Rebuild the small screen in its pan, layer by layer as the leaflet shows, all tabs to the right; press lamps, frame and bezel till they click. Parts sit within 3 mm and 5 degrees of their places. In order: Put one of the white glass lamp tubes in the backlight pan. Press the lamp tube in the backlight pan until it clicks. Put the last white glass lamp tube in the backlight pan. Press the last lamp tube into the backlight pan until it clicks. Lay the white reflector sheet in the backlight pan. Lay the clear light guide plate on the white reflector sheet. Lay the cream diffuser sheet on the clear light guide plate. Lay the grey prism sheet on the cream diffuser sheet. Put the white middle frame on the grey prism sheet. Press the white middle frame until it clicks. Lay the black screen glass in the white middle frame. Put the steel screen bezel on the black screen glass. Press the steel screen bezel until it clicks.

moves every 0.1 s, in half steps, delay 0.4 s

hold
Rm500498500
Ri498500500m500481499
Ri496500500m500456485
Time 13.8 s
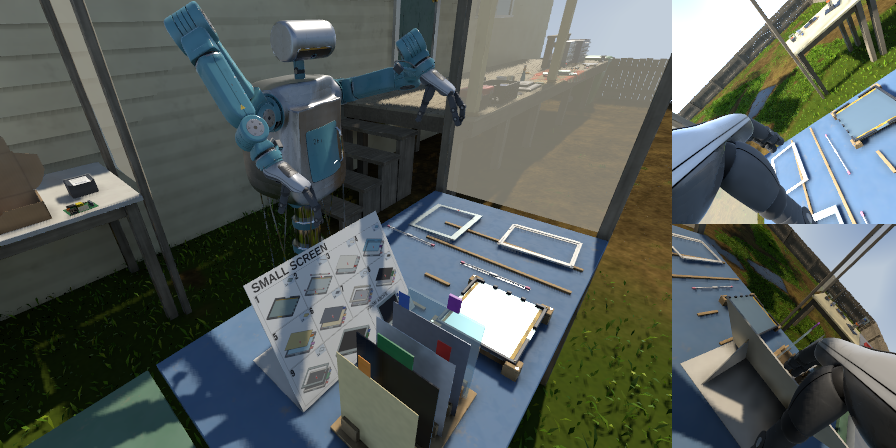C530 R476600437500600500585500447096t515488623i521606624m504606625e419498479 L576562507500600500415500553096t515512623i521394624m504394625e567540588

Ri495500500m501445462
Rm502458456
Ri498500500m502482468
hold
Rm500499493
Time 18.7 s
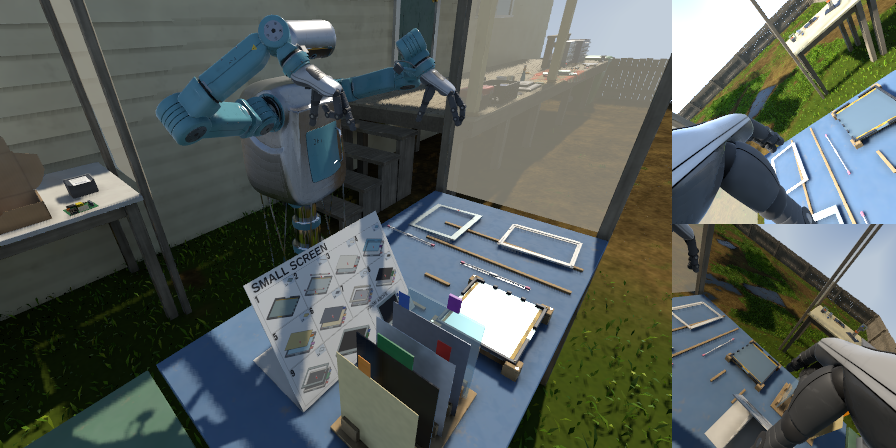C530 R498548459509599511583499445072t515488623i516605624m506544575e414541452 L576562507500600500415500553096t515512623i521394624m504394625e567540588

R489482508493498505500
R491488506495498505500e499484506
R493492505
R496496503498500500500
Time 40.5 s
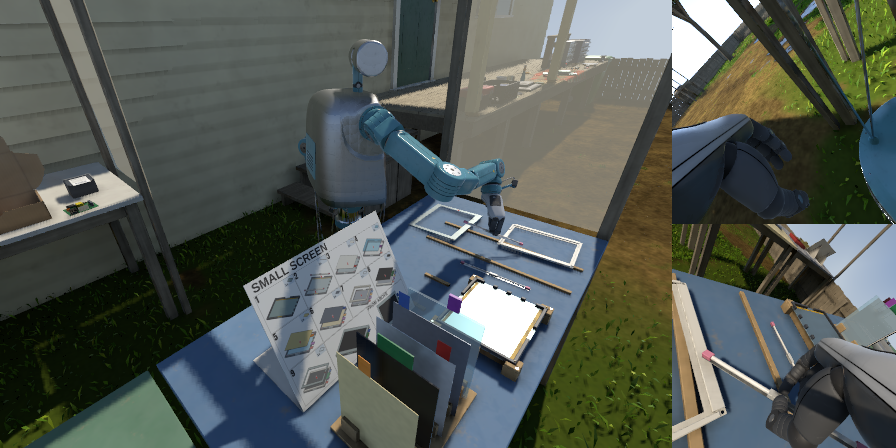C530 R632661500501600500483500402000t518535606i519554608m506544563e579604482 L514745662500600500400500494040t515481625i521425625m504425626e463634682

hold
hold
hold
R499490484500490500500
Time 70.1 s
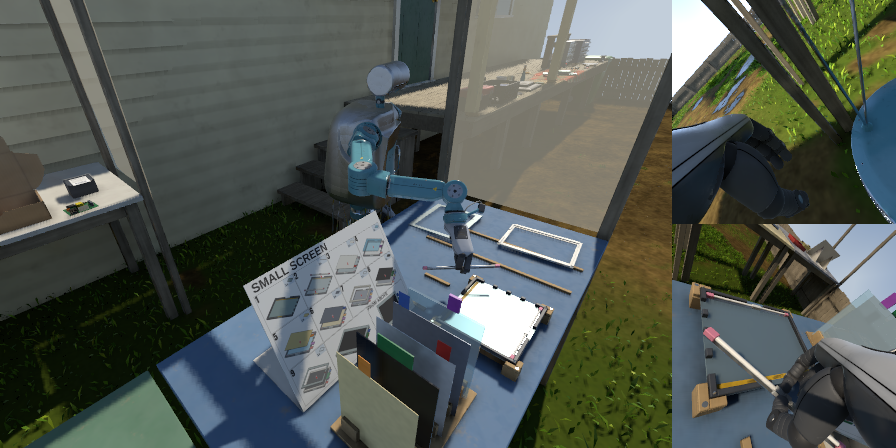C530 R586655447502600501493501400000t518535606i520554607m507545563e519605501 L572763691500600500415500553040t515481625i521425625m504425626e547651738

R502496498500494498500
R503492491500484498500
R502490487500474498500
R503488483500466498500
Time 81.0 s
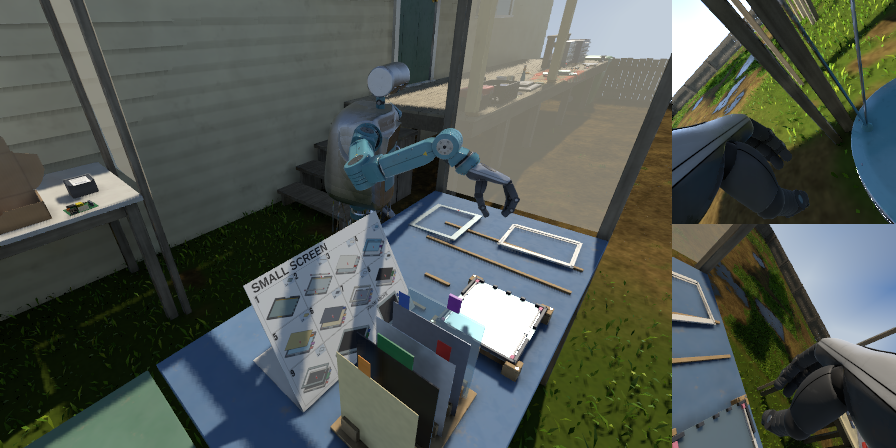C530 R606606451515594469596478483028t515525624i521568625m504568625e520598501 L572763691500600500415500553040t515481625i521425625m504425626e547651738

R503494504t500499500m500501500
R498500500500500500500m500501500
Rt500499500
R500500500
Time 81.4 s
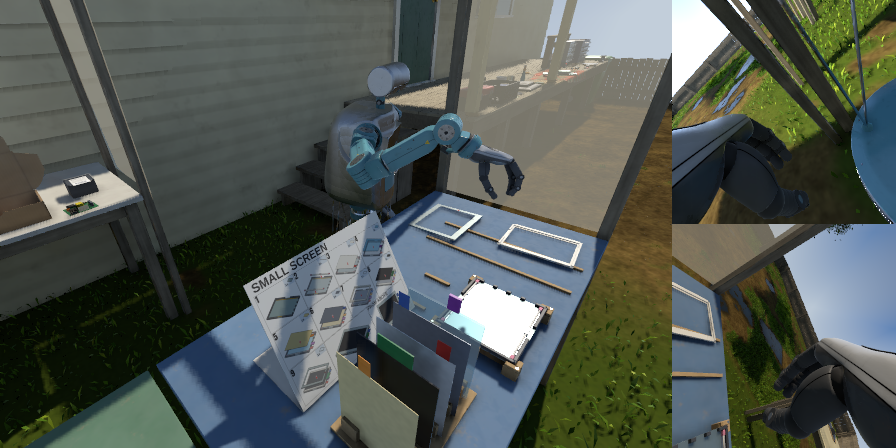C530 R609598456522590463597475499022t515528624i521564625m504566625e522597500 L572763691500600500415500553040t515481625i521425625m504425626e547651738

R500490500e504496501 L502492500e500494500
R498476500e509486503 L502478500e498480502
R496460501e509476503 L502464500e496466503
R498450500e515468503 L500452500e491456506
R500446500e519464505 L500446500e489452508
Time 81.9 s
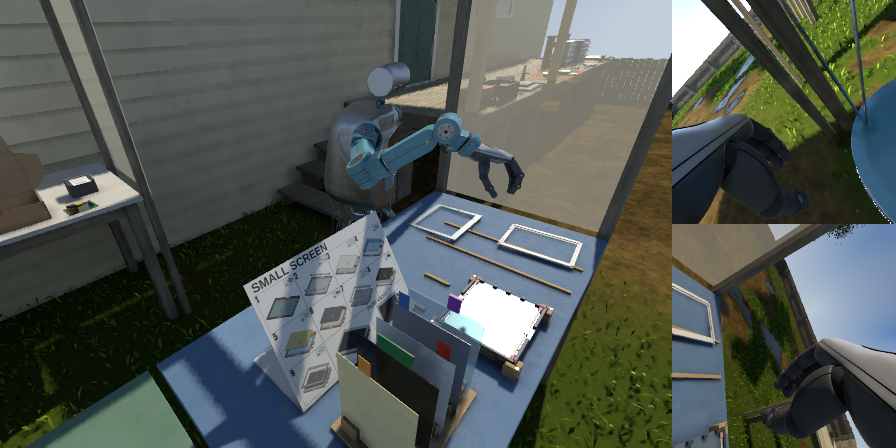C530 R609598456522590463597476499026t515526624i521567625m504567625e522597501 L572763691500600500415500553040t515481625i521425625m504425626e547651738

R500450500500500500500e515464505 L500448500e489454508
R500456500e509464504 L500456500500500498500e491460504
R500462500e509466504 L500462500e492464499
R502462500e509466504 L498462500e490462500
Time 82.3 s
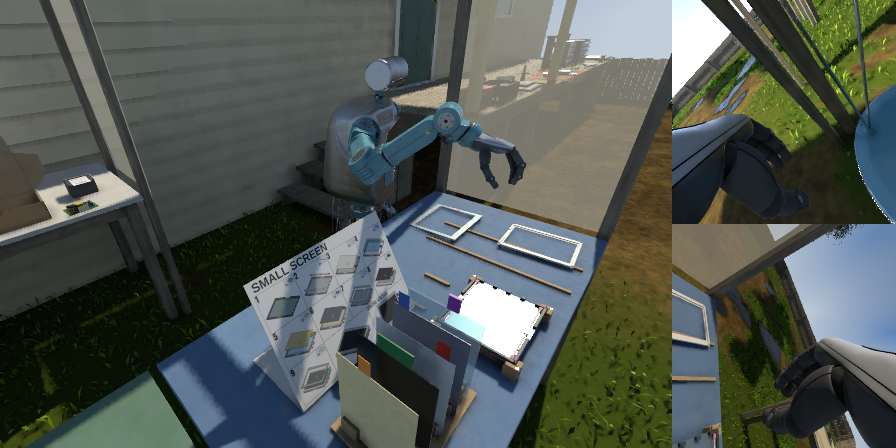C530 R609588456523590463597475499026t515526624i521567625m504567625e525590501 L572754691500600500415500553040t515481625i521425625m504425626e545642740

R502462500e509466504 L498460500e490462500
R502462500e511466506 L498460500500500502500e490462500
R502466500e509468506 L500464500e489464496
R502476500e505472505 L500474500e490470490
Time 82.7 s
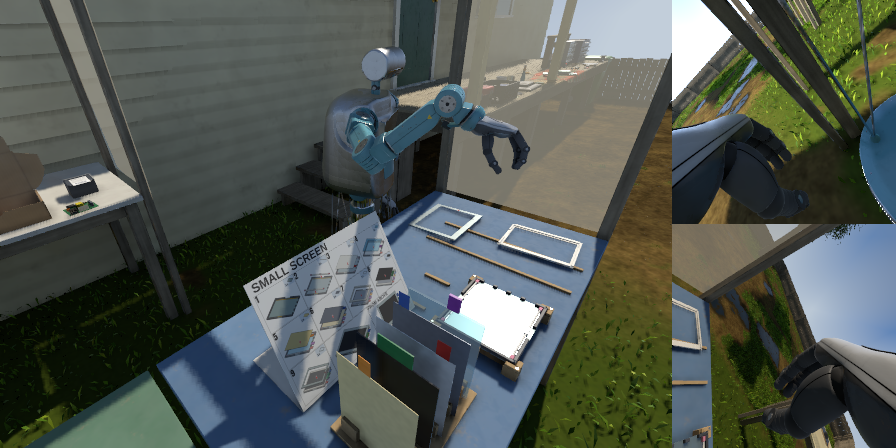C530 R609578456523590463597475499026t515526624i521567625m504567625e527583502 L572744691501600500415501553040t515481625i521425625m504425626e543633740

R502492498e505488503 L498488500e492486491
hold
hold
R500496500500500500500
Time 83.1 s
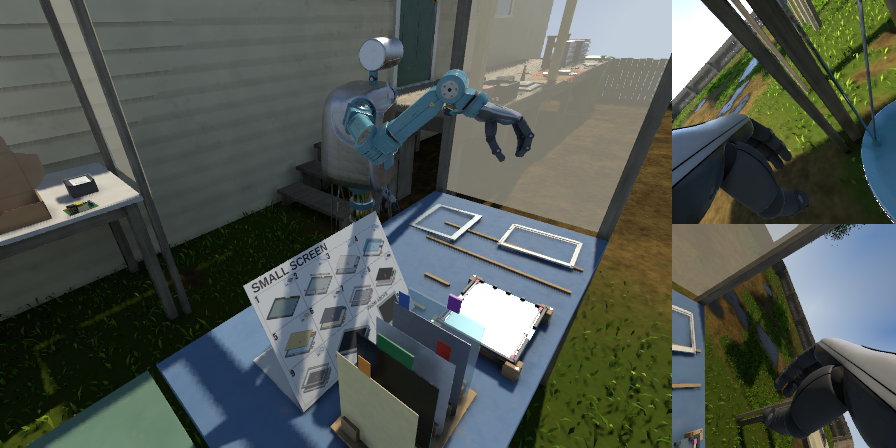C530 R609571456523590463597475499026t515526624i521567625m504567625e529576504 L572737692500600500415500553040t515481625i521425625m504425626e541626739

hold
hold
B499497501
B497492501
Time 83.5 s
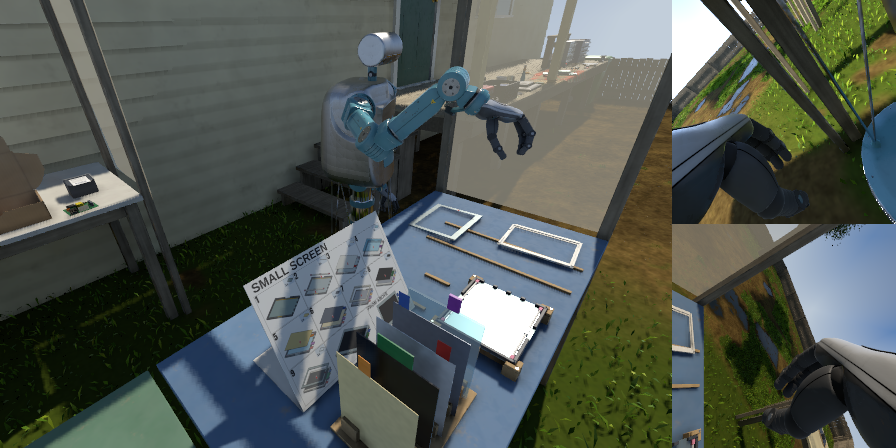C530 R609571456523590463597475499026t515526624i521567625m504567625e530576504 L572736691500600500415500553040t515481625i521425625m504425626e540625739

B494487502
B491482503
B489478504
B488473504
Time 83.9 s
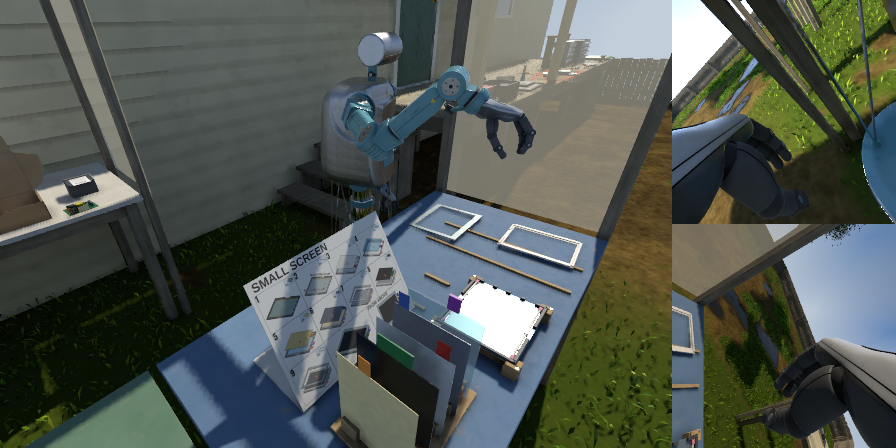C530 R609570456522590463597475499026t515526624i521567625m504567625e529576503 L571736691500600500415500553040t515481625i521425625m504425626e539625738

B486468505
B483463506
B481459506
B480456507
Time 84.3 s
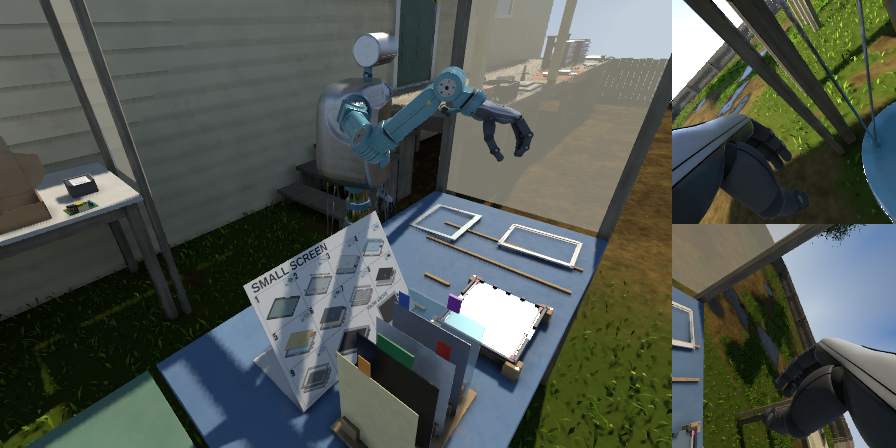C530 R604570450523590464597475500026t515526624i521567625m504567625e523576495 L564736685500600500415500552040t515481625i521425625m504425626e530625730

B478452508
B477449508
B475446508
B474443509
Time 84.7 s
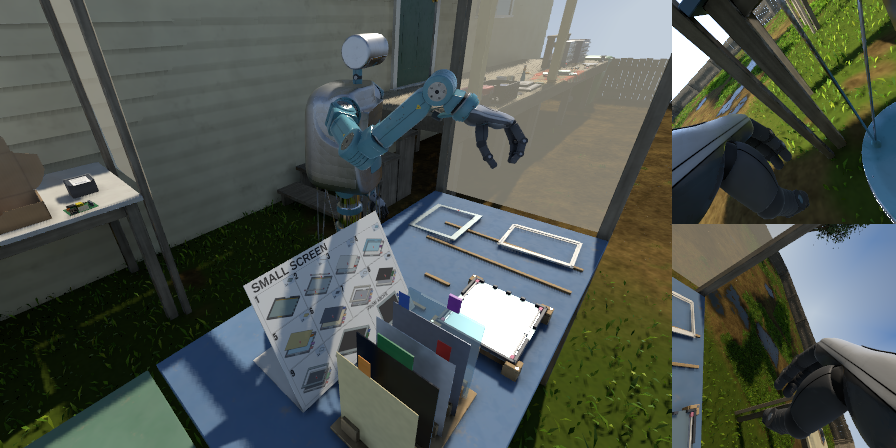C530 R594570437524590464597475502026t515526624i521567625m504567625e512576481 L550736672500600500414500551040t515481625i521425625m504425626e515625716

B473440510
B472439510
B472438510
B471436510
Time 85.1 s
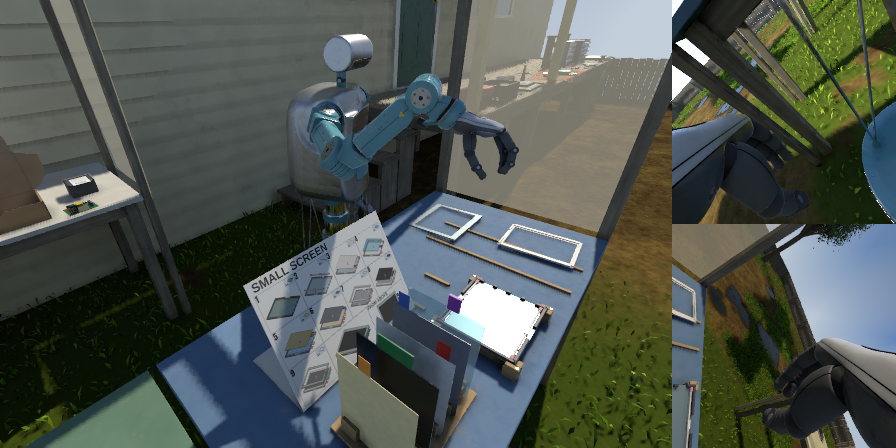C530 R581571420524590465597475504026t515526624i521567625m504567625e497576461 L531736653500600500412500548040t515481625i521425625m504425626e494625696

B471435510
B471435510
B471435510
B471436510
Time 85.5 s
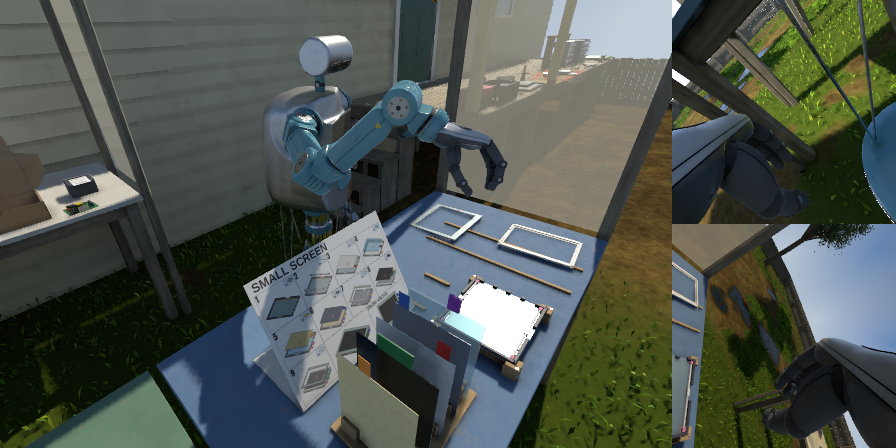C530 R567570400526590465597475507026t515526624i521567625m504567625e481576438 L509736632500600500411500546040t515481625i521425625m504425626e471625673

B471437510
B471438510
B472440509
B474442509
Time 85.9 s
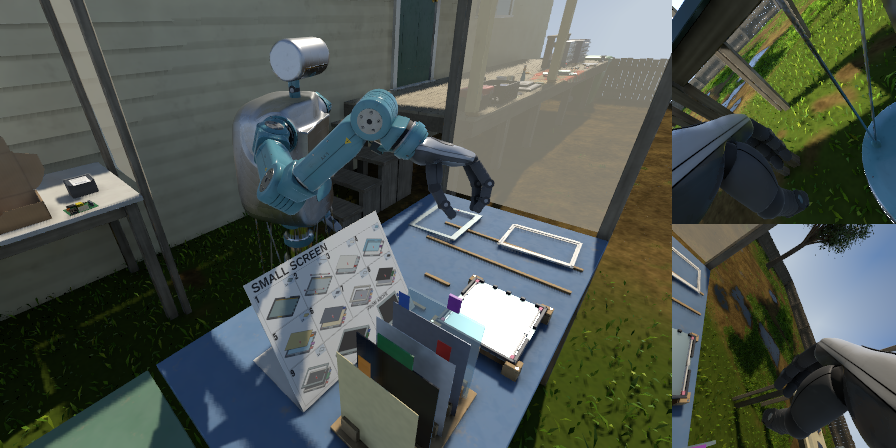C530 R552571378527590466596475510026t515526624i521567625m504567625e466576413 L487736607500600500410500543040t515481625i521425625m504425626e447625648

B475444509
B476447509
B477450508
B479454507
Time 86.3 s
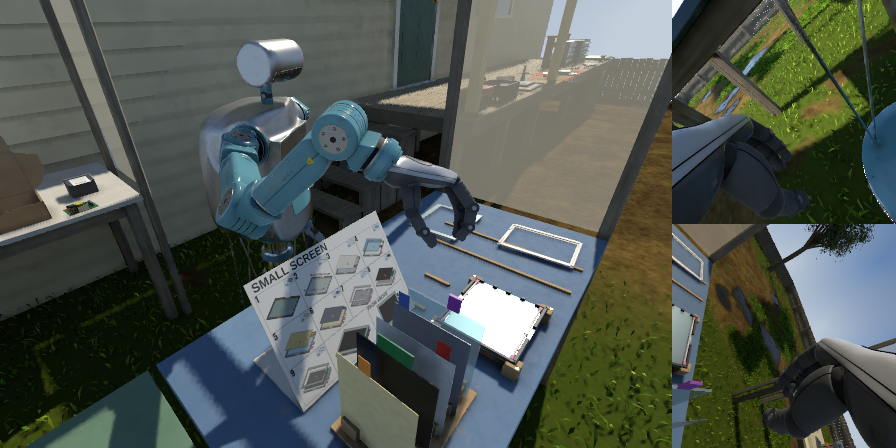C530 R538571357528590467596475513026t515526624i521567625m504567625e451576390 L467736584500600500408500540040t515481625i521425625m504425626e426625624

B481458506
B483462506
B484466506
B486470505
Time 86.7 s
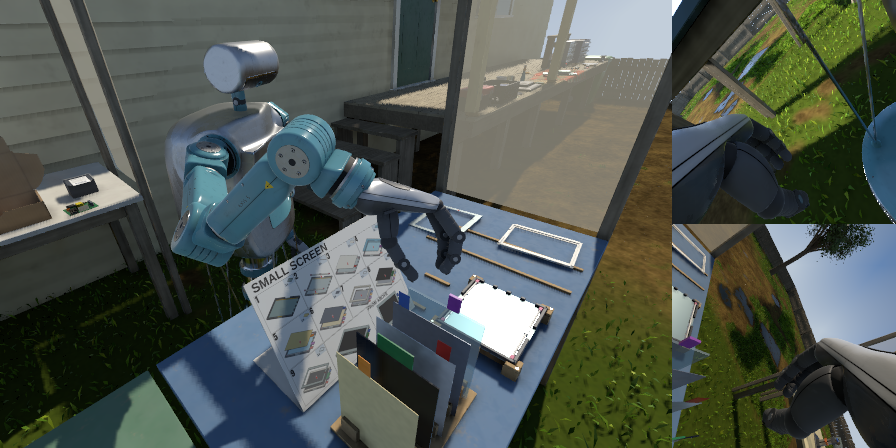C530 R528571339529590468596475516026t515526624i521567625m504567625e440576370 L450736564500600500407500538040t515481625i521425625m504425626e409625603

B489475504
B491480503
B493485502
B495490502
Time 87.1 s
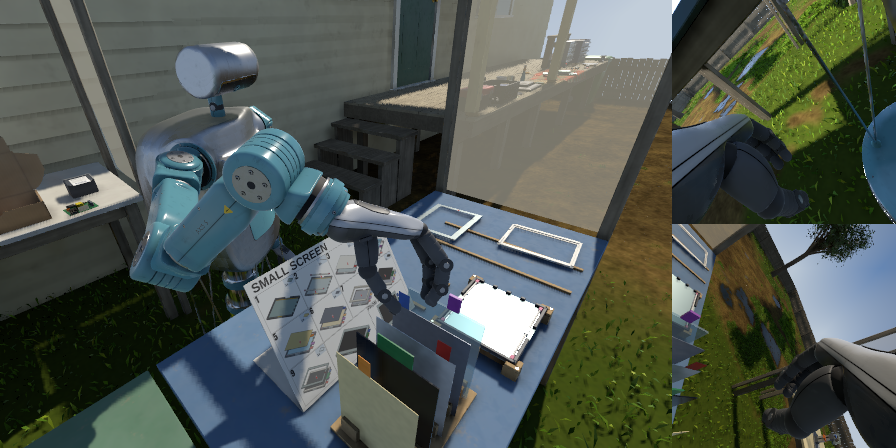C530 R521571326529590469595475518026t515526624i521567625m504567625e433576356 L439736550500600500407500536040t515481625i521425625m504425626e398625589

B498495501
hold
hold
hold
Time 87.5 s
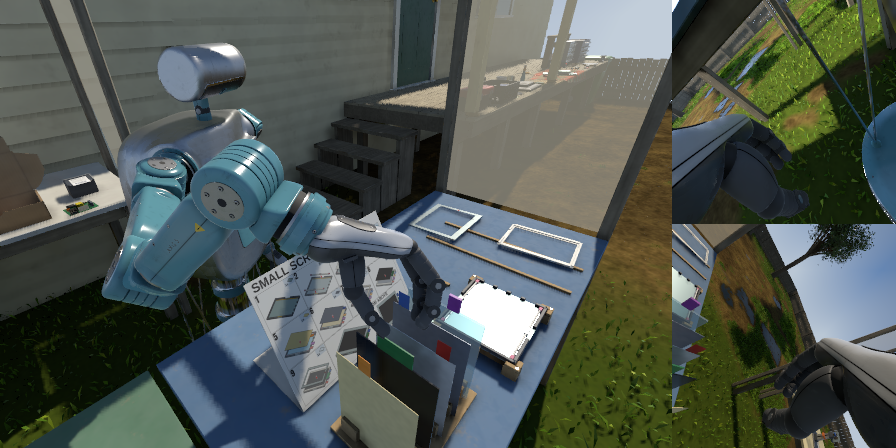C530 R517571319529590469595475518026t515526624i521567625m504567625e430576350 L433736542500600500406500535040t515481625i521425625m504425626e393625582

hold
hold
hold
R502502502
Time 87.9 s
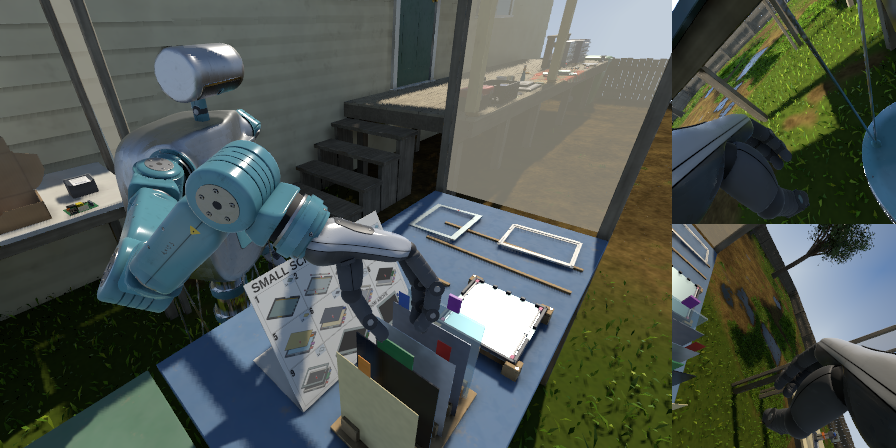C530 R517571319529590469595475519026t515526624i521567625m504567625e430576350 L433736542500600500406500535040t515481625i521425625m504425626e393625582

R506512513496492499500
R513524528491484496500
R521534539486476492500
R525542546484472493500
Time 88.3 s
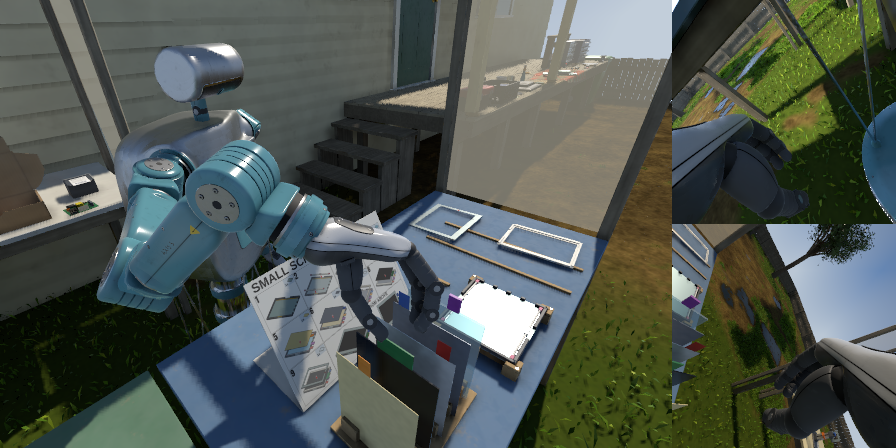C530 R517571319529590469595475518026t515526624i521567625m504567625e430576349 L433736542500600500406500535040t515481625i521425625m504425626e392625582

R527546548482470493500
R527546548482470493500
R527544548484470491500
R527544550484470491500
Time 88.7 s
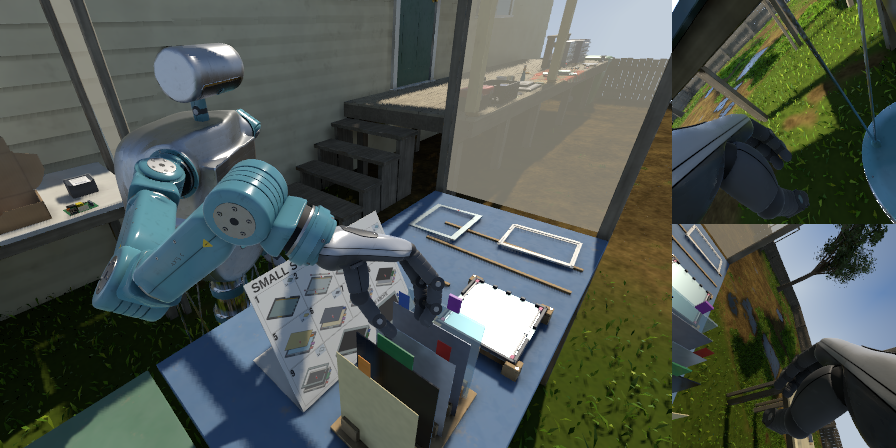C530 R522577326538586466590474535026t515526624i521567625m504567625e426581349 L433736542500600500406500535040t515481625i521425625m504425626e392625582

R527546550484472493500
R527546548484472493500
R527544546482470493500
R527544546484470493500
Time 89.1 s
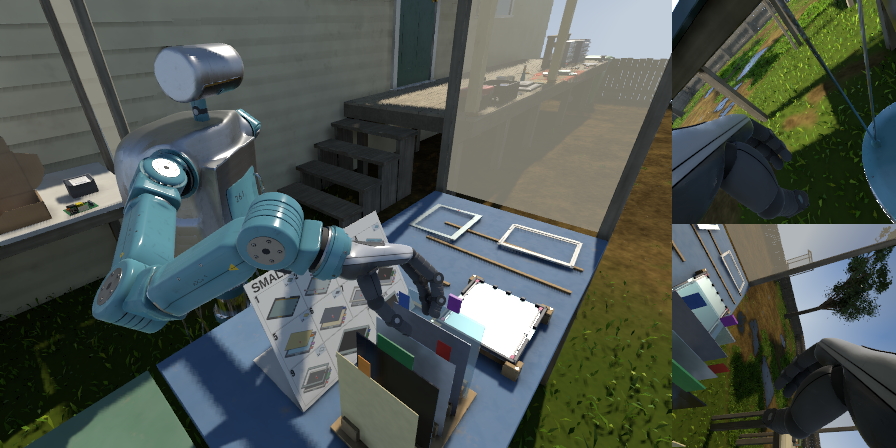C530 R528587337551579465578475557026t515526624i521567625m504567625e425587350 L433736542500600500406500535040t515481625i521425625m504425626e392625582

R521536539486476492500
R516528530489482494500
R509514517
hold
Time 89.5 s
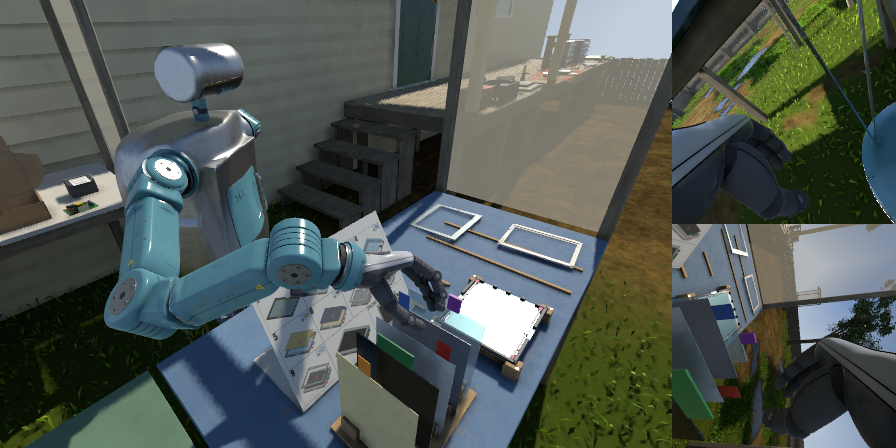C530 R534596347562571468562479575026t515526624i521567625m504567625e427593352 L433736542500600500406500535040t515481625i521425625m504425626e392625582

hold
hold
R506526491
R513550483
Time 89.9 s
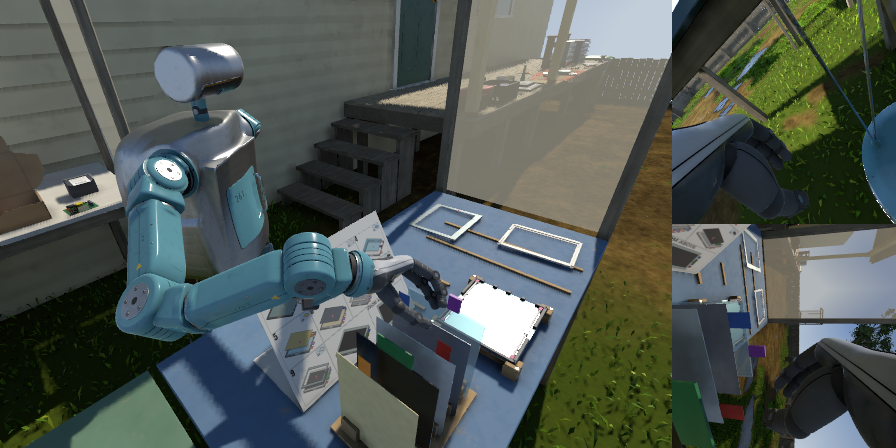C530 R537599351567568470555481581026t515526624i521567625m504567625e428596353 L433736542500600500406500535040t515481625i521425625m504425626e392625582

R515556483
R512546486
R510540490
R510534490
R507522493
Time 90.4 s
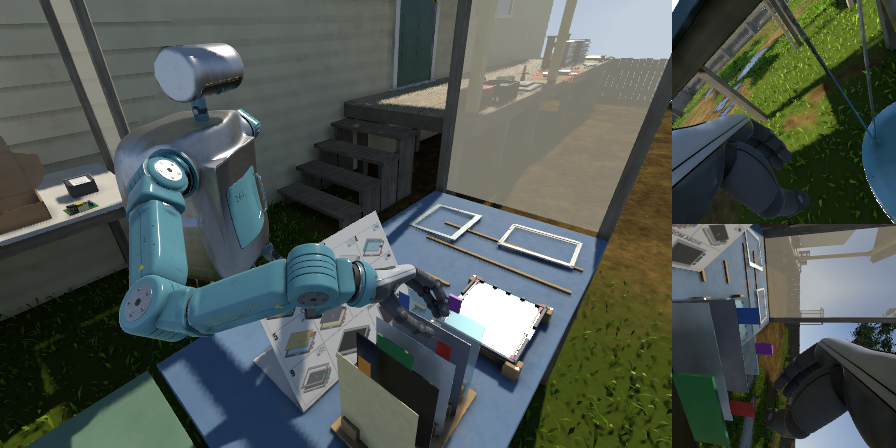C530 R538606349567568470556481581026t515526624i521567625m504567625e429599355 L433736542500600500406500535040t515481625i521425625m504425626e392625582

hold
hold
Rt500503500i500497500m500497500
Rt500505500i500495500m500495500
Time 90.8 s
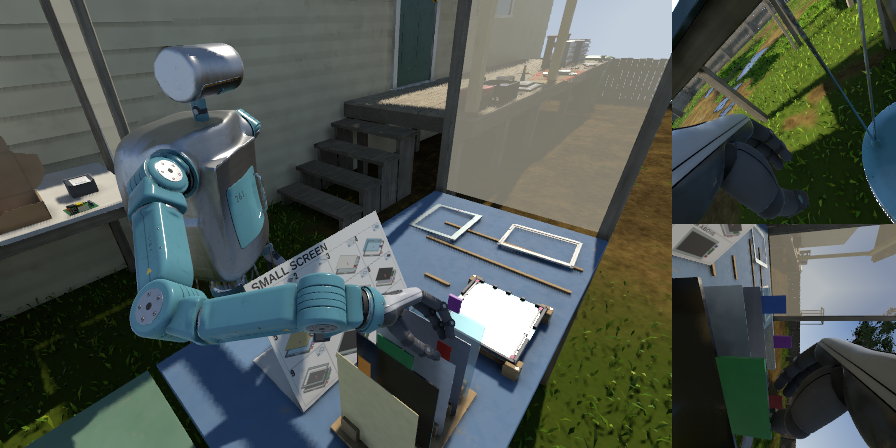C530 R541614347567568470555481581026t515526624i521567625m504567625e431601357 L433736542500600500406500535040t515481625i521425625m504425626e392625582

Rt500505500i500495500m500495500
Rt500504500i500495500m500495500
Rt500504500i500495500m500495500
Rt500504500i500495500m500495500
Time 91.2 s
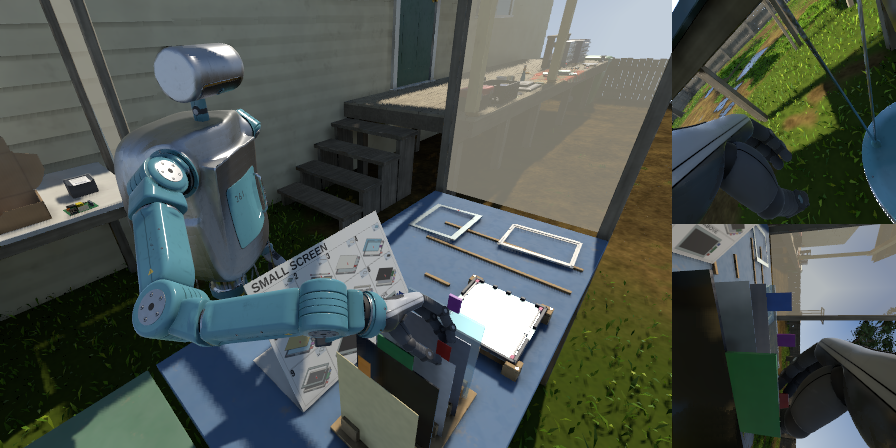C530 R541615346567568470556481581022t515528624i521565625m504565625e431601357 L433736542500600500406500535040t515481625i521425625m504425626e392625582

Rt500504500i500494500m500495500
Rt500504500i500494500m500495500
Rt500504500i500494500m500495500
Rt500505500i500495500m500495500
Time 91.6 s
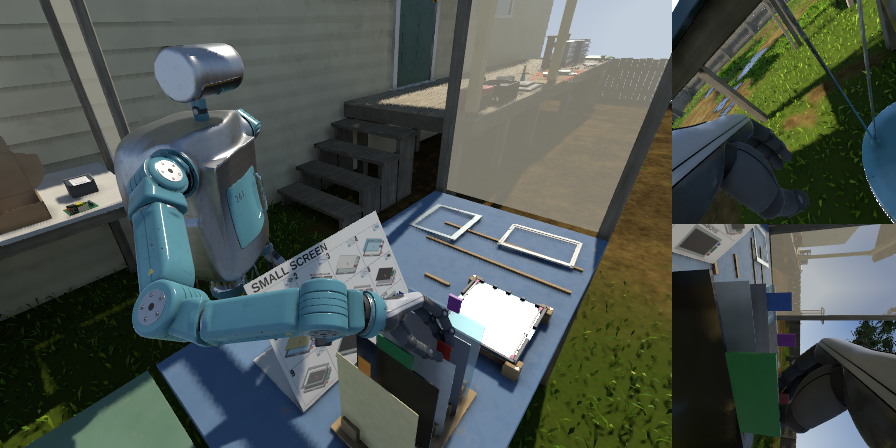C530 R541615346567568470556481581010t515534624i521559626m504559625e431601357 L433736542500600500406500535040t515481625i521425625m504425626e392625582

Rt500505500m500496500
Rt500505500i500498499m500499500
R500498500t501513495i499489495m500495497
R500490500t503526487i498480490m501490494
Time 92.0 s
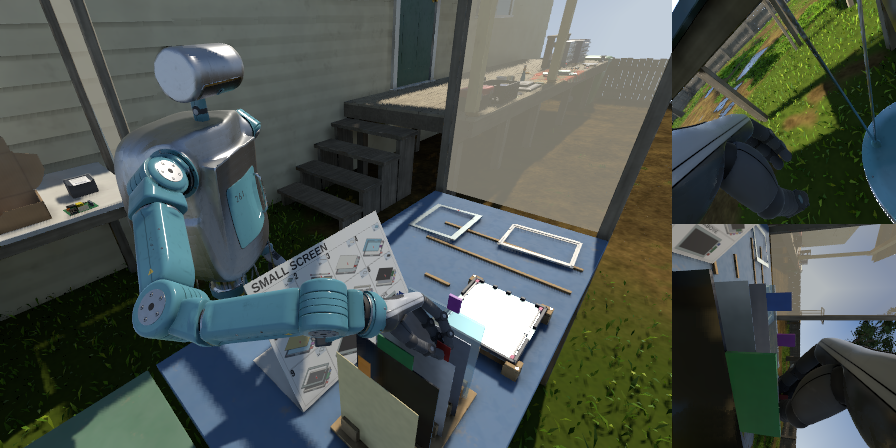C530 R541614346567568470556481581000t516538624i521553626m504553626e431601357 L433736542500600500406500535040t515481625i521425625m504425626e392625582

R500476498t505537478i497474486m501487492
R500456498m501489493
R498446502t504536480m500488493
R500424502t504535480
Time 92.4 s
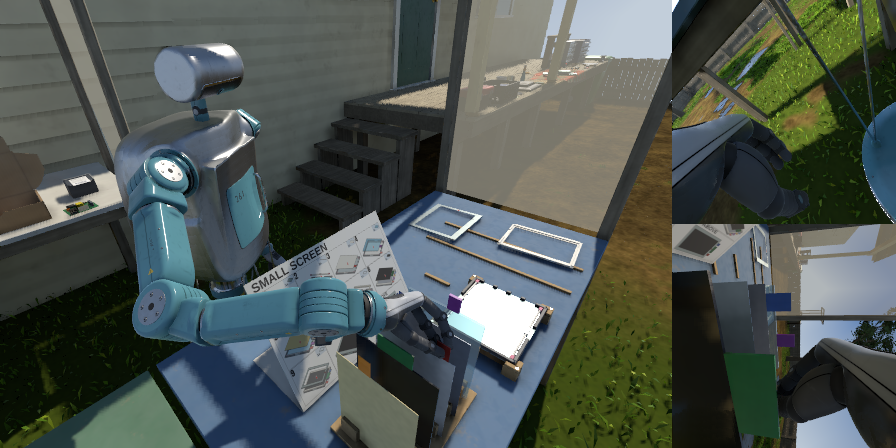C530 R541614347566568470556481581000t516540625i521550625m504551625e431601357 L433736542500600500406500535040t515481625i521425625m504425626e392625582

R500406500
R500394500
R500390500502500500500
R500390500
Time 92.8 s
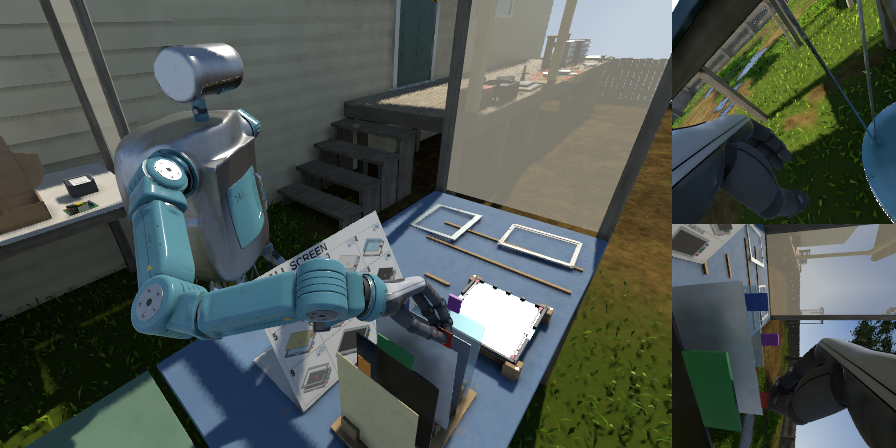C530 R541602347567568470556481581000t516541624i522550625m508551625e433596355 L433736542500600500406500535040t515481625i521425625m504425626e392625582

R500390500
R500388500
R500388502
R500390502
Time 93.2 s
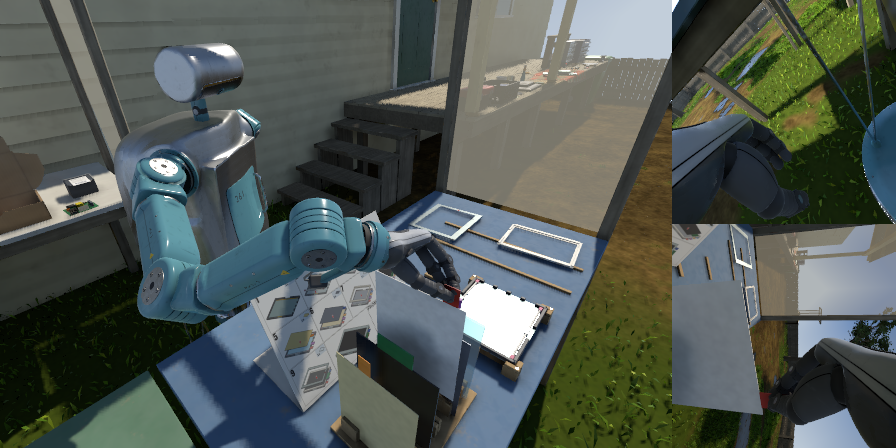C530 R541579346567568470556481581000t516541624i522550625m508551625e439586355 L433736542500600500406500535040t515481625i521425625m504425626e392625582

R500394500t505536480m497487493
R500408500
R500428500
R500462500m502489494
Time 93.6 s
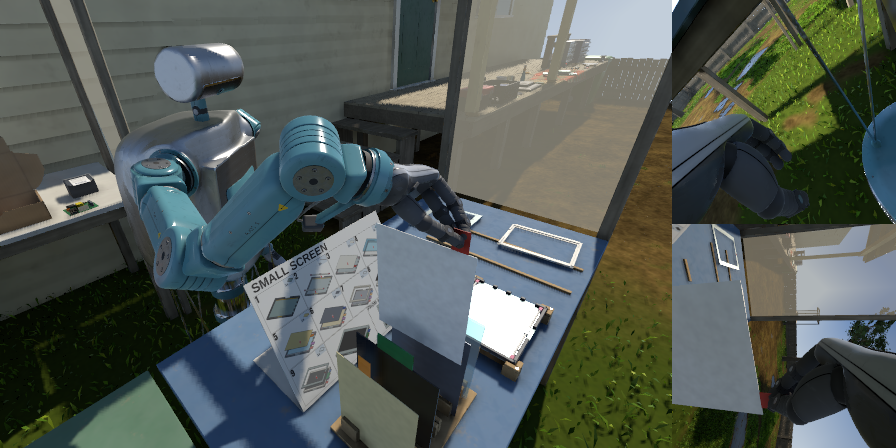C530 R541555347567568471555480581000t516541624i522550625m508551625e448571358 L433736542500600500406500535040t515481625i521425625m504425626e392625582

R500488500
hold
Rm497487493
hold
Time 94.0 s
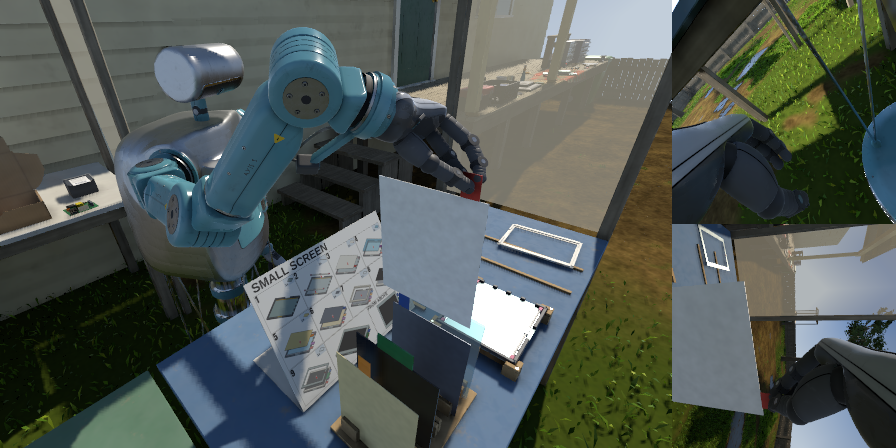C530 R541540347567568471555481581000t516541624i521550625m504551625e452558363 L433736542500600500406500535040t515481625i521425625m504425626e392625582

B502503501
Rm500488493 B507508502
B512513503
B516518504
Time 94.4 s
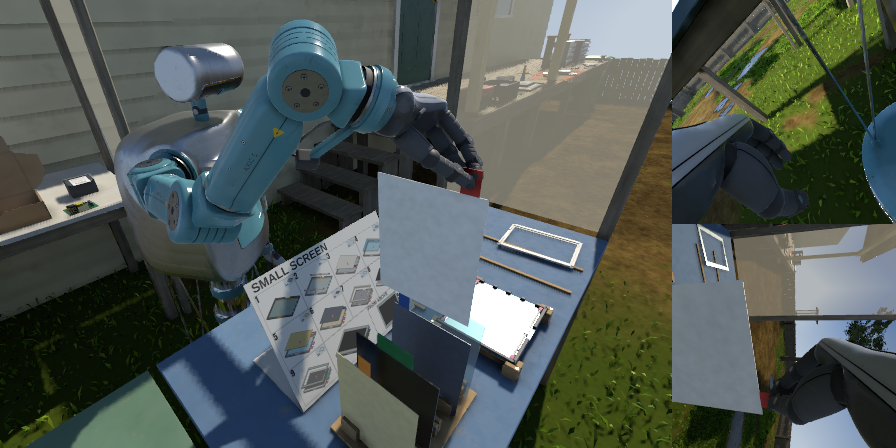C530 R541540347567568470556481581000t516541624i522550625m505551625e452558363 L433736542500600500406500535040t515481625i521425625m504425626e392625582

Rm497487492 B520523506
B524527507
B527532508
Rt506536479m501489494 B531536509
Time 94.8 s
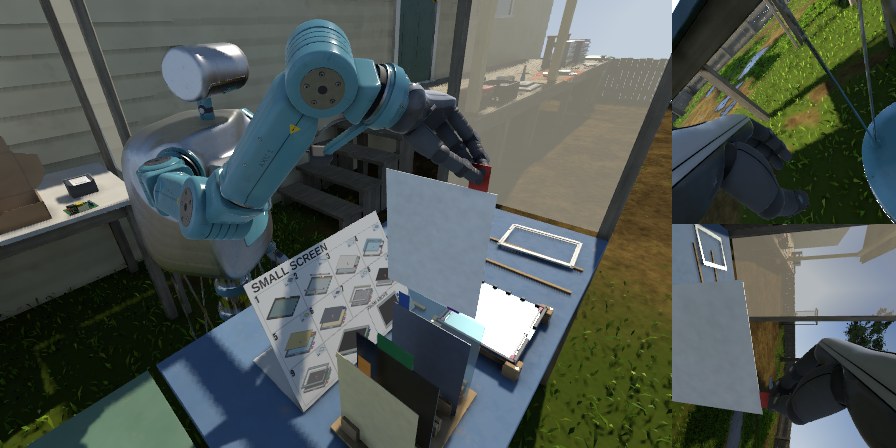C530 R547540352567568471555480581000t517541624i522550625m509550625e458558368 L438736547500600500406500534040t515481625i521425625m504425626e397625587

B534540511
B537543511
B539545512
B541548512
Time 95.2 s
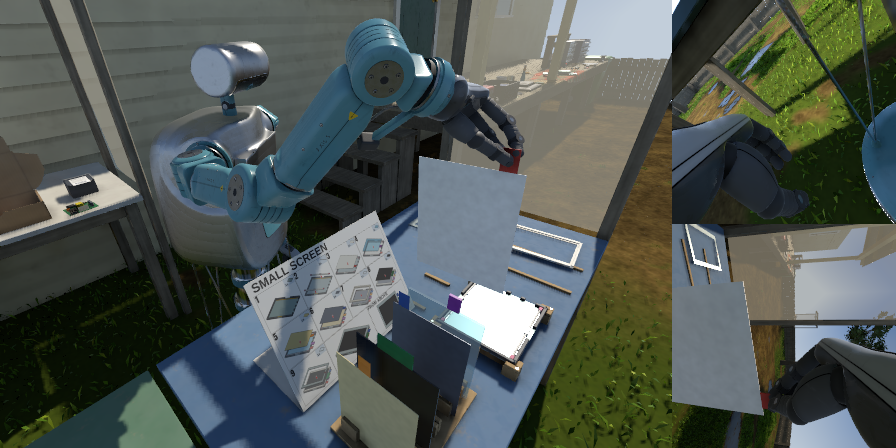C530 R564540368568568473553480583000t516541624i521550625m503550625e475558382 L450736560500600500405500532040t515481625i521425625m504425626e408625599

B543550513
B545552513
B545553514
B545553514
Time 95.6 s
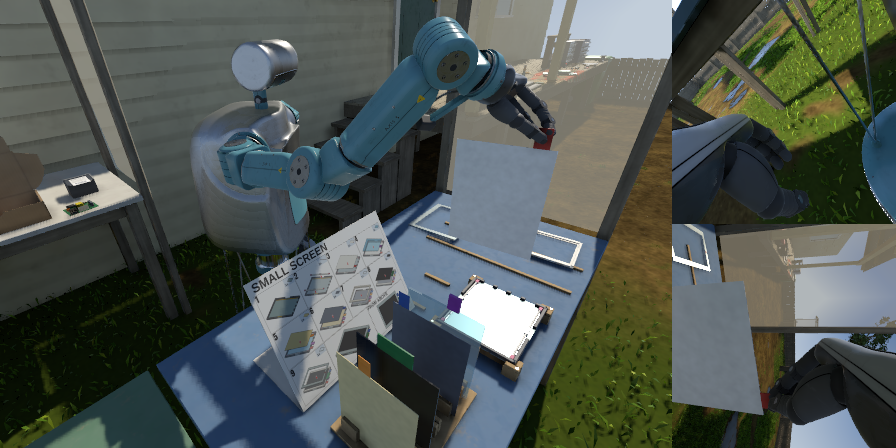C530 R589540392569568475550480585000t516541624i521550626m503551625e499558402 L467736579500600500404500528040t515481625i521425625m504425626e424625617

B545552514
B545552513
B544551513
B542549513
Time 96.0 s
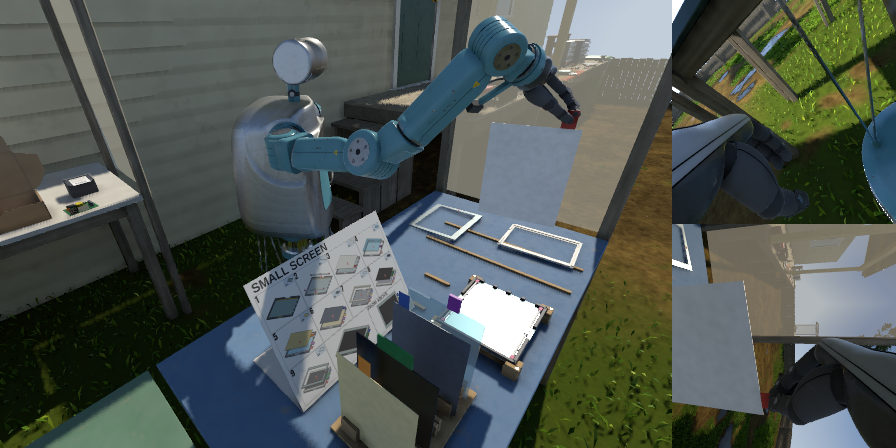C530 R616540421570568478546481587000t516541624i521550626m503551625e526558427 L487736603500600500403500524040t515481625i521425625m504425626e442625638

B540547512
B538544511
B536541510
B533538510
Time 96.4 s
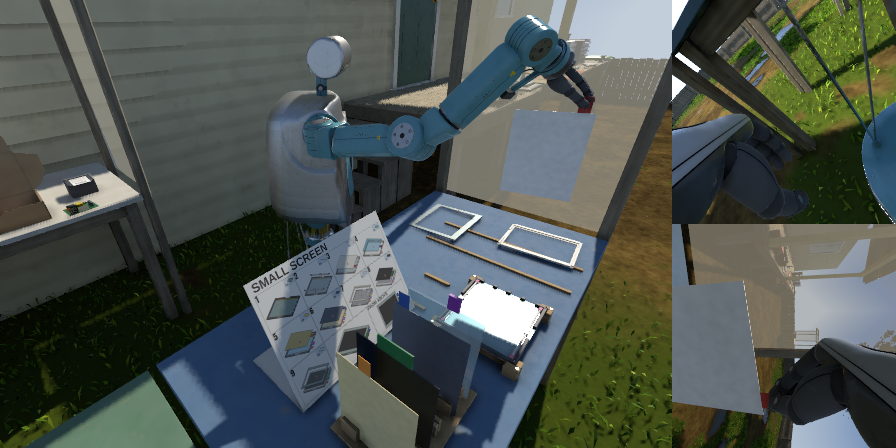C530 R641540451571568481542481589000t516541624i521550626m503551625e551558453 L504736627500600500402500520040t515481625i521425625m504425626e458625660

B529534509
R498498498 B525529508
B522525506
B518520505
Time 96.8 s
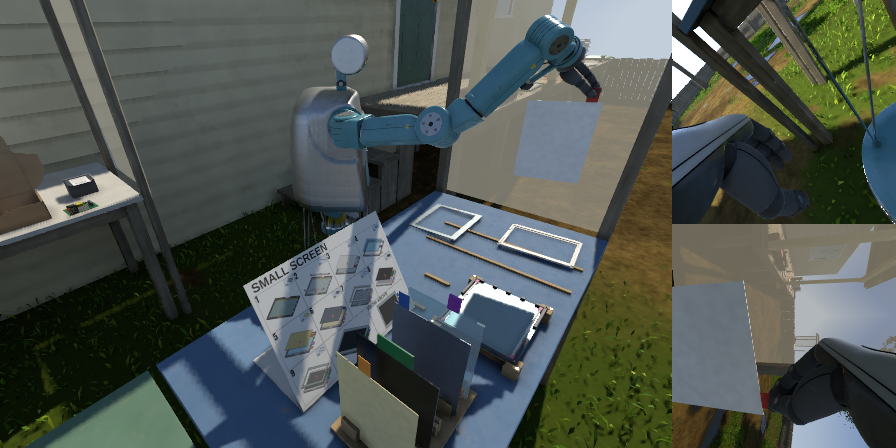C530 R661540475571568483539481590000t516541624i521550626m503551625e570558474 L518736646500600500401500517040t515481625i521425625m504425626e471625678

B513515504
B509510503
B505505501
hold
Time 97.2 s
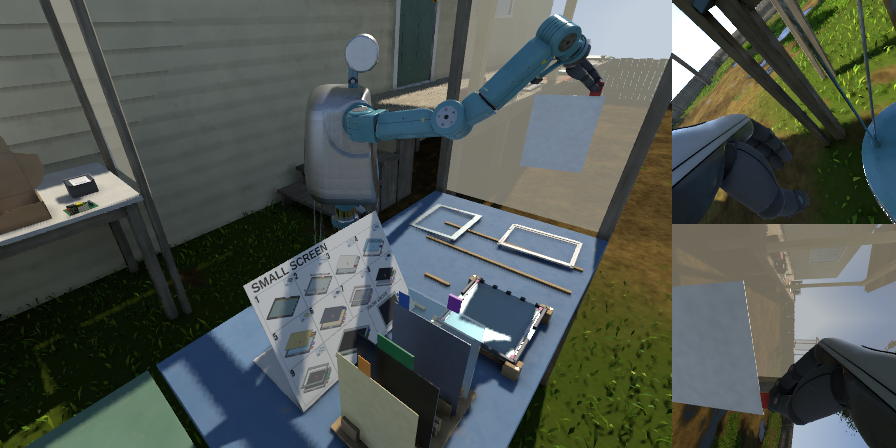C530 R673540491572568485538481591000t516541624i521550626m503551625e582558488 L526736659500600500401500515040t515481625i521425625m504425626e478625690

hold
hold
hold
hold
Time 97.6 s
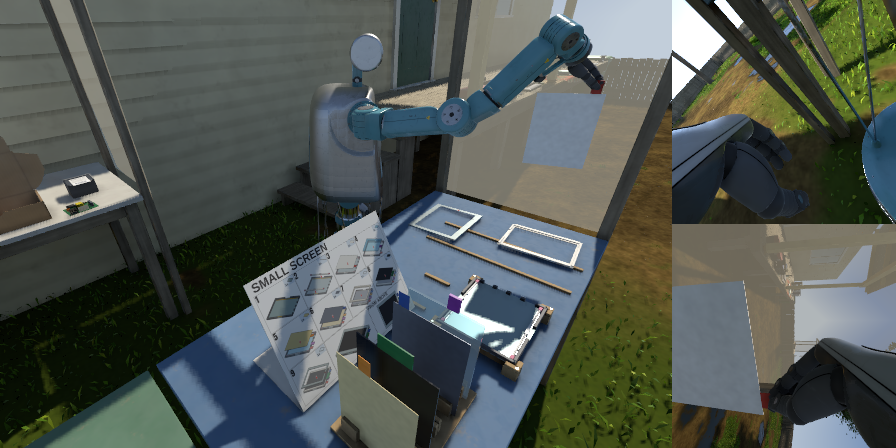C530 R675540494572568485537481591000t516541624i521550626m503551625e585558491 L528736662500600500401500514040t515481625i521425625m504425626e480625693

hold
hold
R500502500 L500502500
R502514500e507516505 L500512500e497510496
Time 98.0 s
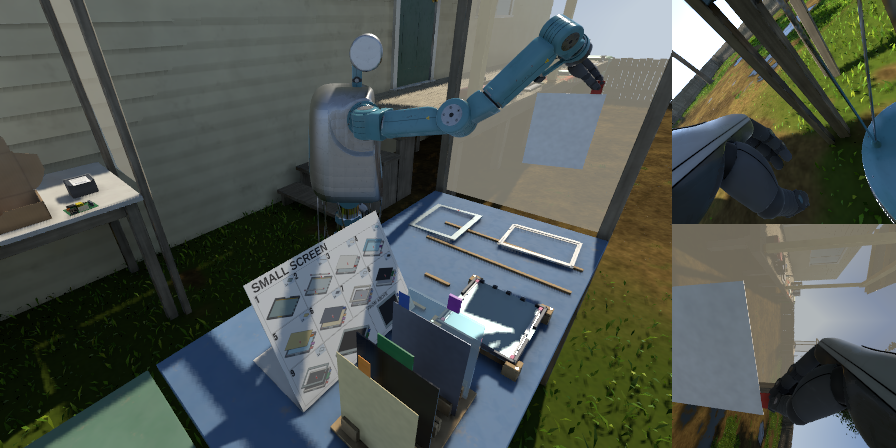C530 R675540494572568485537481591000t516541624i521550626m503551625e585558491 L528736662500600500401500514040t515481625i521425625m504425626e480625692

R502530500e516538509 L498528500e497526494
R504546501e518554509 L498542500e501538496
R502548502e515558505 L500546500e508544499
R498542500e515554503 L500544500e508542501
R496530501e513542506 L500534500e505534505
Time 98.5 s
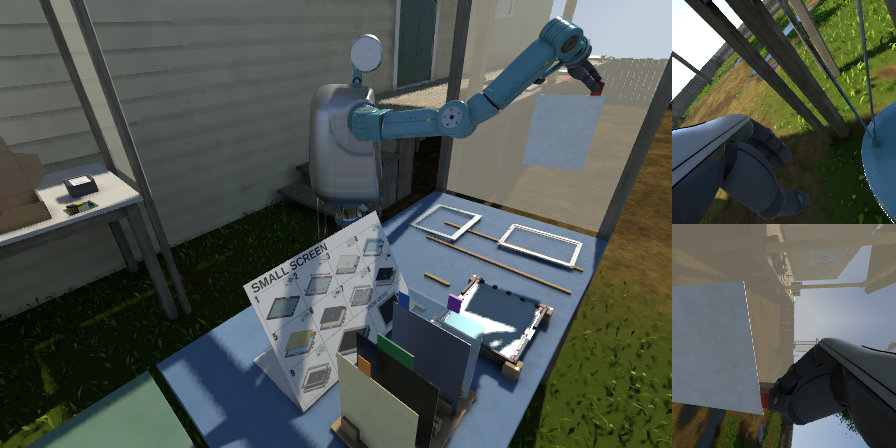C530 R675543494572568485537481591000t516541624i521550626m503551625e586562492 L528739662500600500401500514040t515481625i521425625m504425626e480628692

R496512501e509520506 Le503518506
hold
L500500500
hold
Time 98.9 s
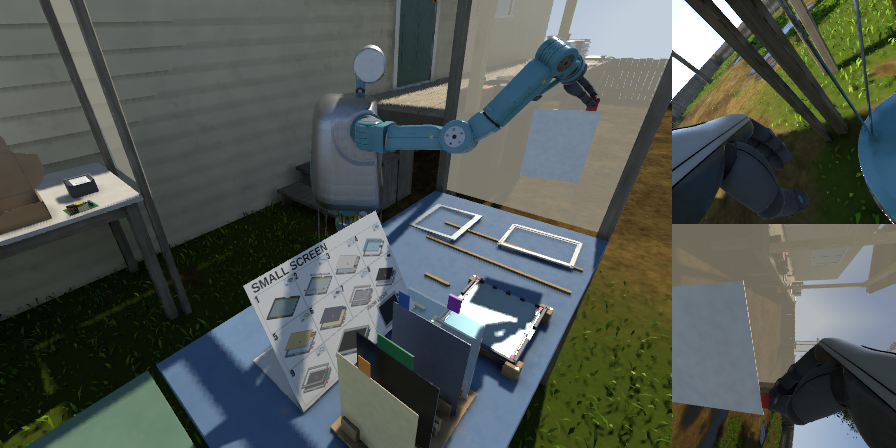C530 R675552494572568485537481591000t516541624i521550626m503551625e590574493 L528748662500600500401500514040t515481625i521425625m504425626e481637692

hold
R491522485493500507500
R481544471484502513500 L500500500
R472564458477502518500
